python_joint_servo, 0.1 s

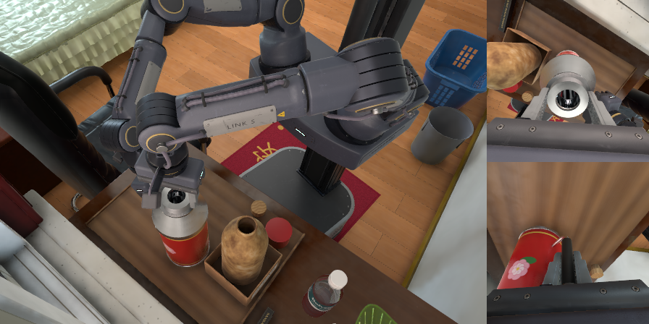R joints 3 74 33 57 -29 68 -93, 567 13 111, -22 37 -90, -86 -51 0, 17. L joints -7 51 19 59 -34 80 -115, 597 102 276, 0 0 -100, 61 -79 0, 60. Torso joints 551. Base. Camera 724 427 889, -38 -42 -82, -78 62 5
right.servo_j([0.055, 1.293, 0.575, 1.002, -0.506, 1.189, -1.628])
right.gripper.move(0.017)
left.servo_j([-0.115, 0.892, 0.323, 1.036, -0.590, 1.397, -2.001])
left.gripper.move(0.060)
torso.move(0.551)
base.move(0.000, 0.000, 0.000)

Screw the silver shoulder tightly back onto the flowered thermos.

right.servo_j([0.055, 1.294, 0.575, 0.996, -0.506, 1.193, -1.630])
right.gripper.move(0.000)
left.servo_j([-0.114, 0.892, 0.325, 1.036, -0.591, 1.399, -2.011])
left.gripper.move(0.073)
